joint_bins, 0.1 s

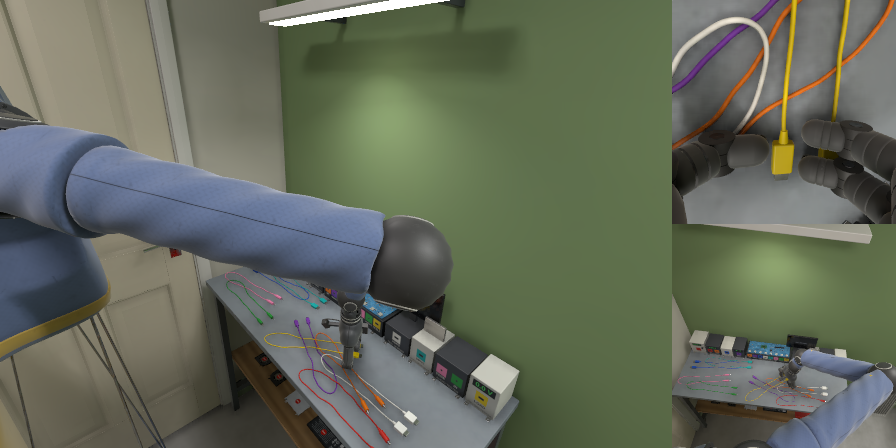R joints 75 60 -113 102 -44 -17 96, 670 -403 7, 17 10 -98, 85 49 20, 22, tips 0 -23 157, 15 22 160, -15 22 160. Torso joints 891. Base. Camera 37 -882 814, 69 60 -41, 66 -75 1

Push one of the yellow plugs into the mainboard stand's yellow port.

128 128 128 128 128 128 128 22 128 129 128 128 127 128 128 127 128 128 128 128 128
